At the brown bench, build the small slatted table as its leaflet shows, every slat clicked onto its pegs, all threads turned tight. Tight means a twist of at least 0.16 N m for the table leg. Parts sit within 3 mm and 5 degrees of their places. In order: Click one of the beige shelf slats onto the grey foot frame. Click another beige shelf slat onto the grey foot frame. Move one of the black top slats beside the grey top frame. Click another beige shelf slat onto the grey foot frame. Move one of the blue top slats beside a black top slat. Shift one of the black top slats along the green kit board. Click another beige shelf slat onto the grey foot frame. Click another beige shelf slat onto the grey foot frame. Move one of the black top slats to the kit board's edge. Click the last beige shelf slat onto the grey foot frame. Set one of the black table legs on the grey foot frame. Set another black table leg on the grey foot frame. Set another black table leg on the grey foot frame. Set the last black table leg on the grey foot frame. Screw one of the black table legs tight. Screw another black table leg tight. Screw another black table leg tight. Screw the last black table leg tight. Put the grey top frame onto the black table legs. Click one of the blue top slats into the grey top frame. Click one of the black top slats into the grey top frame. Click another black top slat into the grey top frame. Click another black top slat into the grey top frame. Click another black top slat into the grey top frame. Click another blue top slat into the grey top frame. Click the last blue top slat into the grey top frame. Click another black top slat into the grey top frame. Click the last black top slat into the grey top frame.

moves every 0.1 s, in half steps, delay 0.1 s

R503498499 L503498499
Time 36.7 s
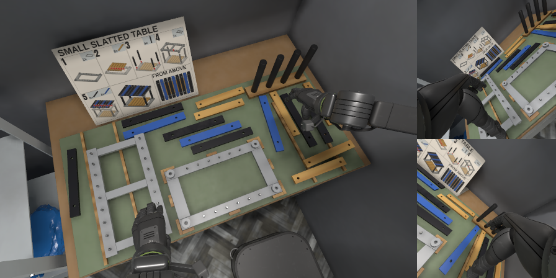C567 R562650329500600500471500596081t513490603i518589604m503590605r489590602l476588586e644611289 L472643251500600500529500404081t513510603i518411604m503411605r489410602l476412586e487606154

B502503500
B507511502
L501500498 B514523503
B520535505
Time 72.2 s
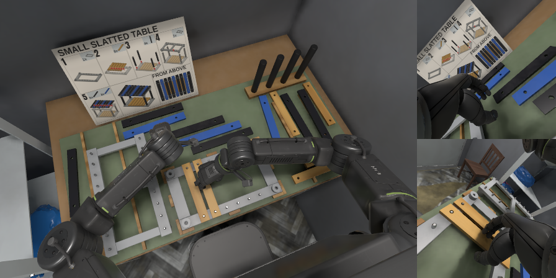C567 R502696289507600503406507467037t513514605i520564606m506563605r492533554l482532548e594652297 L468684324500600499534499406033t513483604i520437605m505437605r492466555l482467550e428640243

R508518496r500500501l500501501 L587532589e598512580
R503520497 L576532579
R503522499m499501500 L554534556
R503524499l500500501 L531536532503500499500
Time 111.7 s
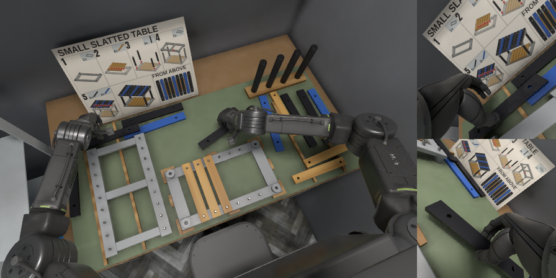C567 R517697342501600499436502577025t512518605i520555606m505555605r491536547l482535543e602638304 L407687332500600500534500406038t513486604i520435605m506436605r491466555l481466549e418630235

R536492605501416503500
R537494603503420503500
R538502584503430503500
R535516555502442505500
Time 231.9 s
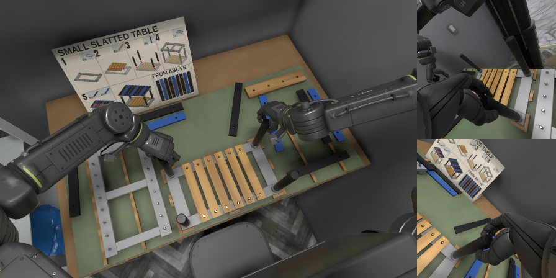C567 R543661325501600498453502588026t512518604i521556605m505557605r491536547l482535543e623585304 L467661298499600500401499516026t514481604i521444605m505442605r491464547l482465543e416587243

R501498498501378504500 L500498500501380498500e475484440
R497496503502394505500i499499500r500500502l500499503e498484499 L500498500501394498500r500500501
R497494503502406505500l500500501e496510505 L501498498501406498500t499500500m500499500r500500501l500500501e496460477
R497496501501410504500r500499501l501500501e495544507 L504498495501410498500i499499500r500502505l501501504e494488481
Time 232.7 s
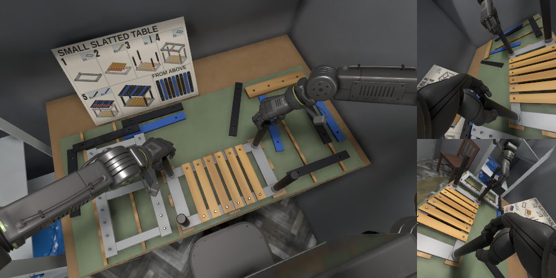C567 R543661325501600500401501484027t512519604i520559606m505559605r492535551l482534546e628591301 L468661297500600498451498413027t513480604i520441605m505441605r491466552l481466547e410586228

R499498496499366502500e413514552 L497496503504364501500l501500501e521538561
R501498496499360502500r500500501e395496555 L499496504504360499500r500500502l501500501e539516593
R501498496499358502500r500500502l500500501e378464554 L504498501502360501500l500500501e571446632
R501498496499358502500t501501500e360428547 L503500499502362501500l500500501e615378657
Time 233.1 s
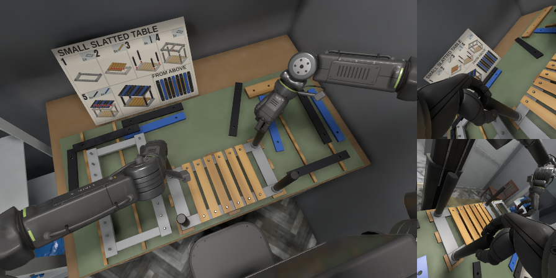C567 R543661325500600500436500423027t512519604i520558605m505558605r492534551l482534547e616594308 L467661298501600499522498402027t513480604i520441605m506441605r491466554l482467548e412593234

R503498497500390500500r500500502l500500501e376420532 L495498496501390504500l500500501e611368628
R506496500501434498500r500500502l500500501 L489494496502430507500
Rl500500501
Ri500501500l500500501
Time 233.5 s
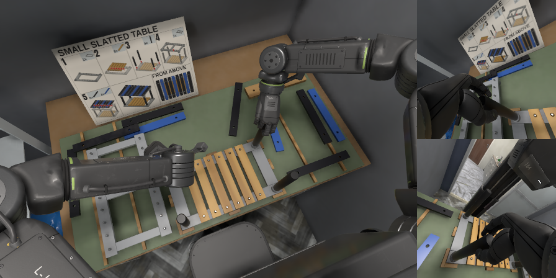C567 R543661325499600499497499400026t513520604i520558605m505558605r492534554l482534548e597584314 L467661298501600500576499435027t513480604i520441605m506441605r491466555l482467549e427577255

Rr500499501
L498500499
R500500500l500499501
hold
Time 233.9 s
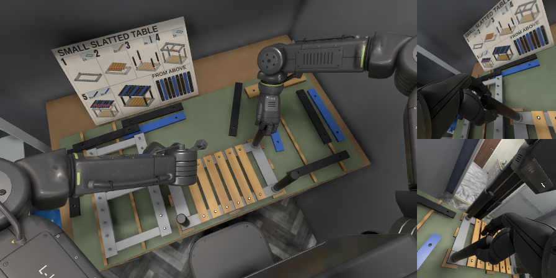C567 R543661324500600499500499400026t513520604i520559605m505558605r492534555l482534549e596583314 L467661298500600500579500439027t513480604i520441605m506441605r491466555l482467549e428576256

L501500498
L501500498
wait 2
R498500495502502501500t500503500i500496500m500496500 L500500500500502500500t500497500i500504500m500504500l501501501e507490505
R496502494502504501500t500504500i500495500m500495500 L499502497500504500500t500496500i500505500m500505500e508484503
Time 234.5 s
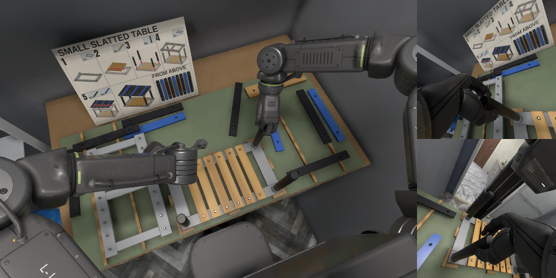C567 R543661325500600499500499400026t513520604i520559605m505558605r492533556l482533550e596583314 L467661298500600500579500439027t513481604i520441605m506441605r491466555l482467549e428576256

R496502494502506501500i500494500m500495500 L499500497500506500500t500499500i500505500m500505500e511480504
Rt500499500i500494500m500495500 L499500497500506500500t500501500i500505500m500505500e511482504
R499500497500506500500i500494500m501500500 L501500498500506500500i500505500m500503500
R499500497500514500500t500502500i500499500m500499500 L499500497500514500500t500495499i500502499m500502499
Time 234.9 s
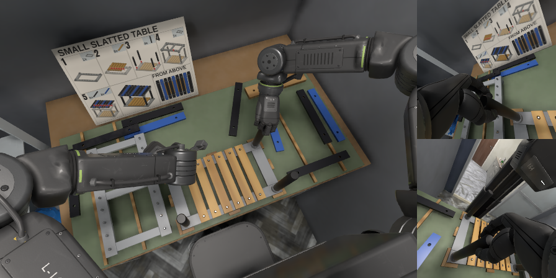C567 R543661324500600500498500400021t513520605i520553606m505554606r492533556l482533550e596583314 L467661298500600500577500436022t513480604i520446606m506446605r491466555l482468550e430573256

R499500497500550500500t500511498i499497498m500496498r500501499 L501500498500550500500t501486497i499504498m499504498r500500498l500500498
R499500497500590500500t501518495i498493497m499492496r500500497l501500498e577524481 L503500499498590499500t501479494i499508496m499508496e433522431
R499500497500622500500t501516496e612540468 L505498498498622499500t501479494i499509497r500500497l501500498e403552392
R498498499500636500500m500492497r500500498 L503498497501636498500i499510497m500509497l501500498e396574371
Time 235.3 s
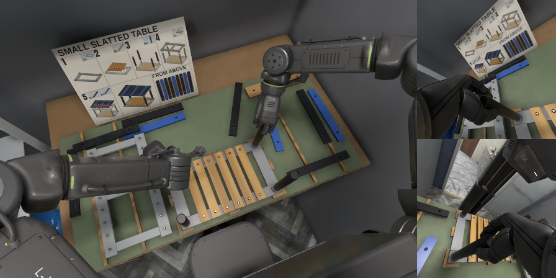C567 R543661324500600500475501403018t513522604i520552605m505553605r492534554l482533549e601583313 L467661298500600499561499421019t514479604i520448605m505447605r491466554l482467549e427572253

R498498499502640501500t502517495i499491497m500492497r500500498l501500498e611518451 L499498497503642499500m500509496r500500498e414572373
R498498499501638503500t502519494m500491497r500500498 L499500497503640499500i498509497m500510496r500500498l500500498e441552398
R500498500501622504500t502521493i498490496m500490496r500500498l500500498e578510454 L501498498503622499500r500500498l500500498e472522441
R500498500499602504500r500500498l500500498e561512460 L503498499503602497500
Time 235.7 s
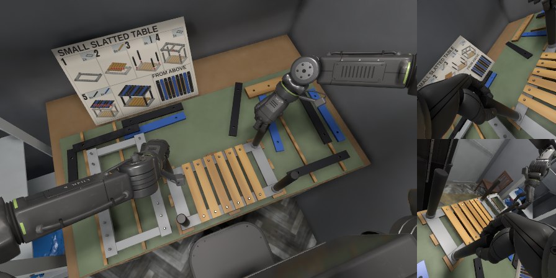C567 R542661324502600501414502449018t513522604i521551605m505553605r492534552l483533547e620587306 L467661298499600498487498401017t514477604i521448605m505447605r492466552l483467547e412583233

R499498502499588502500m499489495r500500498 L501498498503586497500r500500498l500499498
R500498500499582502500i498489497r500500498l500501498e529500479 L500498500503580499500e511476517
R500498500499582502500e526508482 L499498502502580501500e496526505
R501498498499584502500e523532483 L500498500502584501500i498510497r500499499l500499499
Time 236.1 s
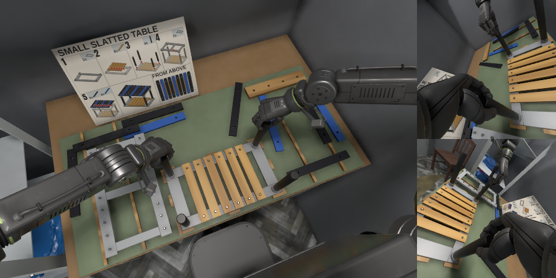C567 R542661325501600500400501502017t513523604i520552605m505553605r492533549l482533544e628587300 L467661298500600499437499423018t514477604i520448605m505447605r492467549l482467544e412579231

R500500500500592500500i498489496m500489496r500501499l500501499 L501498498501594498500
R502500501500610500500 L501498496499612497500t498481494m500508497r500499499
R501498503502626501500 L501498496499628497500e525546565
R503498503504638501500 L501498496499638497500
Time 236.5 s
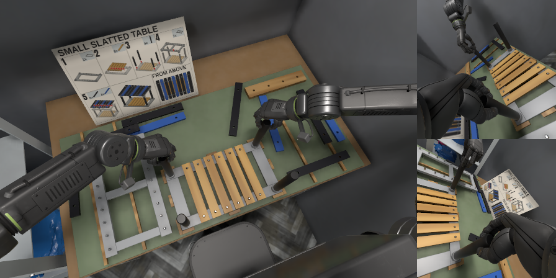C567 R542661324501600499414501550017t512523604i520552605m505554606r492534548l482534543e631592298 L467661298498600500407498463017t516477604i520447605m505447605r492466548l482466543e411589233

R503498503504640501500t504519494m500488495r499501499e428526551 L501498496499638497500t496482494m500509496r500499499l500499499e553514596
R502498501502632501500e400488566 L503498497499630497500e560498594
R499500497500620500500e359410572 L501498496498622499500e567474592
R503498499503592499500e364382557 L501498496500594500500e558468574
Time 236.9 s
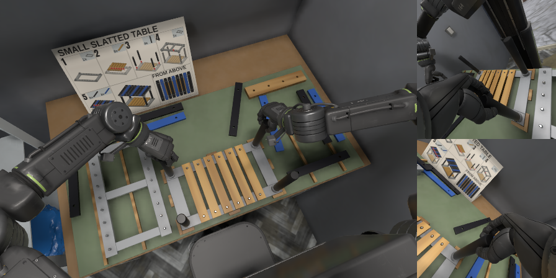C567 R542661325500600499473501596017t513523604i520552605m505553605r491535547l482535543e622596305 L467661298500600500407500538017t515477604i520447605m505447605r492465547l482465543e418593246

R506496500503556497500
L501498496499524502500
L503496497499508502500
hold
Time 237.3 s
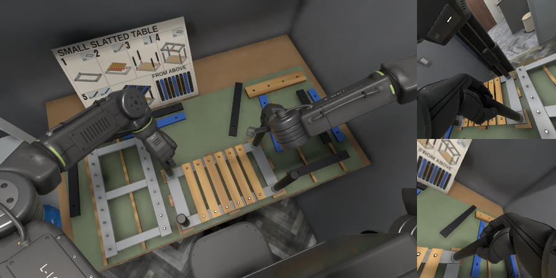C567 R542661325499600501513500599017t513522604i520551605m505553605r491535547l482535543e606582312 L467661297501600500430500571018t514477604i520448605m505447605r492465547l482465543e425588255

hold
L503498499
hold
R504496499
hold
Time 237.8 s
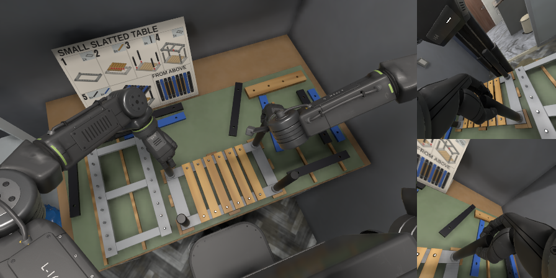C567 R542661325500600500514500599017t513522604i520552605m505553605r491535547l482535543e605582312 L467661297500600500431500572018t514477604i520448605m505447605r492465547l482465543e425588255

R504496499
Lt497481494r499499500
hold
hold
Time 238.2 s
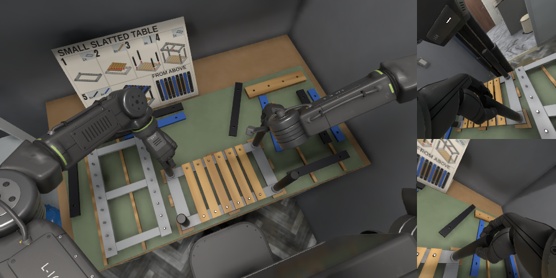C567 R542661325500600500514500599017t514522604i520552605m505552605r491535547l482535543e606582312 L467661297500600500431500572018t514477604i520448605m505447605r492464547l482465543e425588255

R505494498500498500500t501515496i498492498m499493497r500501500e496486499 L503496497499498502500t498487496i499508497m500507497
R505494498500496500500t500504499i500498499m500498499r500501500e501480498 L503494497499494502500t499496499i500502499m500502499
R505494498500492500500t500499500i500501500m500501500r500499500e501482496 L503494497499492502500t500501500i500499500m500499500
R505494498500484500500t500499500m500502500r500499500e513488494 L503494497500484500500t500501500i500498500m500499500
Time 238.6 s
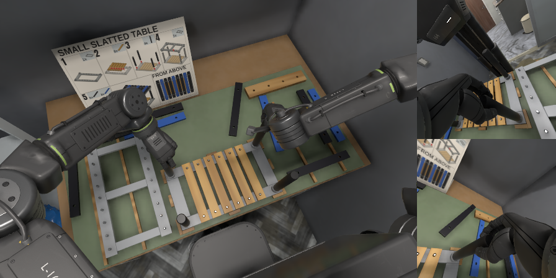C567 R543661325500600500513500599019t515521605i520552606m505553605r491536547l482535543e605580311 L467661297500600500430500571019t513478604i520447605m505446605r491464547l481465542e425588255

R503496497500450500500t499499500i500502500m500502500 L503496497500450500500t500501500i499498500m500498500
R501498496500410500500t499498500i500502500m500503500e592524463 L503498499502410501500t500502500i499498500m500498500e457492448
R499500496500378500500t499498500i500503500m500503500e627552444 L503500499500378500500i500498500m500498500e441502421
R499498496500362500500e630564434 L501498498500364500500
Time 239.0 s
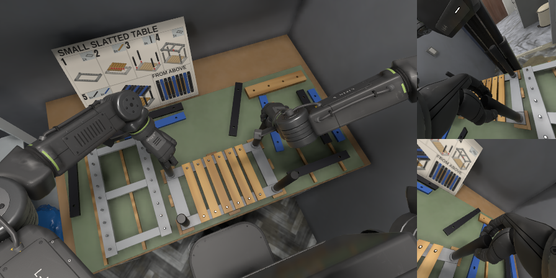C567 R543661325500600500490500599024t514519605i521555606m505555605r491535547l482535543e611579309 L467661298500600500415500553024t513481604i519445605m505444605r491464547l481465542e422588251

R503498497502360501500t500501500i500503500m500503500r500500501l500500501e606560436 L501498498500360500500t500499500i500497500m500498500r501502502l500501503
R503498499501364503500m500502500e565530456 L500498500500364500500i500498500r500501503e461482420
R500496500501382504500r500500502 L500498500503382499500r500500504l501502505
R497496501502404507500l500500501 L500496500503404497500r500501503l500500503
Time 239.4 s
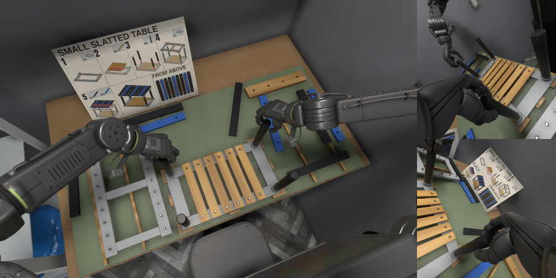C567 R543661324503600499423503563028t514518605i521559606m505559605r492535548l482535544e629588299 L467661298498600499402498478026t513481604i520442605m505442605r492465549l481466545e413585237

R497496503502420505500e494494504 L500496500503420499500r500500502l500500501
R497498501501428503500t499500500r500500502l500500501e494518506 L501498498501426498500r500500502l500500501e515436505
R501498498500426500500t499501500i499500500l500500501 L504498495499428497500t499500500r500500502e505474498
R501498496499424502500t499501500l501498503 L506498496499426497500l500500501e482536474
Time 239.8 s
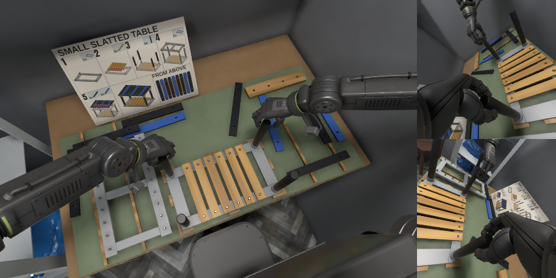C567 R543661325501600500402501517027t514519605i521559606m505559606r492535550l481535545e630587299 L467661298499600500426499432026t513480604i520442605m505441605r491465552l481466547e413577233

R500496494499422502500r500500502l501499503 L503498499501424498500r500500502l500500501
R496496492499414502500l500500502 L496498501502412501500
R498498495500396500500r500500502l500500501 L493496502504394501500r500500501l501500501
R499500496500376500500r500500502l500500501 L495496502504374501500r500501501
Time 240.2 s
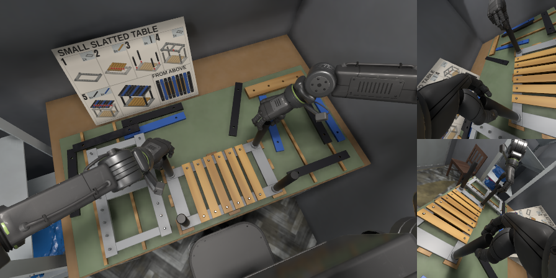C567 R543661325501600500404501474027t513520605i520559606m505559605r492534552l482533548e627592302 L467661298500600498461498408026t512480604i520442605m505441605r491465555l481466549e410584229

R501500496499364502500l500500501e404506553 L497496503504362501500e530530575
R501498496499360502500r500500502l500500501e389484553 L499498502502358501500l500501501e552494608
R501498496500358500500e372450549 L503500499500360500500e593424642
R501498498500376500500e371424538 L501498498501376503500e612390636
